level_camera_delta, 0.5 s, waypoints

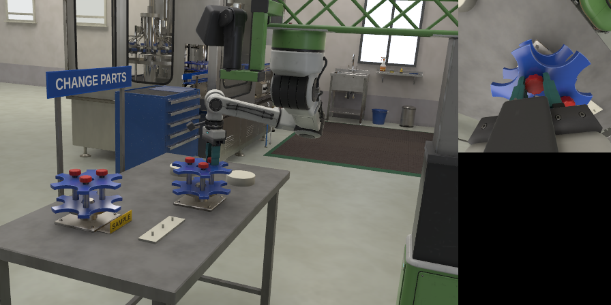R -39 449 1676, 0 100 1, 47 1 -88, 33. Base. Camera 604, 1 24 97, 100 -5 0

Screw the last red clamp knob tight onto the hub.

R500500500500501500528 B500500500
